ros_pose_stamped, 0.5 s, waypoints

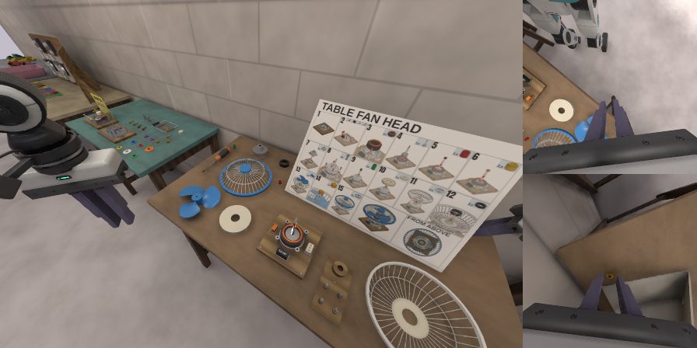R 418 -698 44, 34 15 -93, -41 91 -1, 32. L 380 301 229, 0 0 -100, -25 97 0, 17. Base. Camera 152 -3 568, 73 -3 -68, -4 -100 0
right_pose: {position: {x: 0.4180, y: -0.6979, z: 0.0440}, orientation: {x: -0.206, y: 0.960, z: 0.037, w: 0.187}}
right_gripper: {position: 0.0316}
left_pose: {position: {x: 0.3805, y: 0.3005, z: 0.2288}, orientation: {x: -0.125, y: 0.992, z: -0.001, w: 0.001}}
left_gripper: {position: 0.0168}
base: {forward: 0.0000, left: 0.0000, turn_left: 0.000}

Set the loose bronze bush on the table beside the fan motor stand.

right_pose: {position: {x: 0.4273, y: -0.6926, z: 0.0174}, orientation: {x: -0.207, y: 0.960, z: 0.037, w: 0.187}}
left_pose: {position: {x: 0.3809, y: 0.3003, z: 0.2287}, orientation: {x: -0.125, y: 0.992, z: -0.001, w: 0.000}}
base: {forward: 0.0000, left: 0.0001, turn_left: 0.000}
